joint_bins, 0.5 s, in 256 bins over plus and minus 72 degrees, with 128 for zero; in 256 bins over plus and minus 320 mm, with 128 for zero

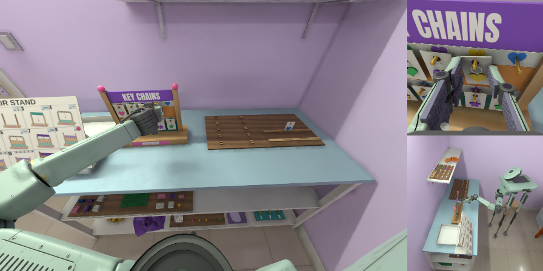R joints -65 101 86 123 144 51 105, 856 -15 211, 93 -15 -34, -16 -99 0, 36. Torso joints 614. Base. Head -21 42. Camera 234 -30 551, 70 -27 -66, -35 -94 0

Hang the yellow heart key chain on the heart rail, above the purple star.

128 128 128 128 128 128 128 76 128 128 128 128 128 128
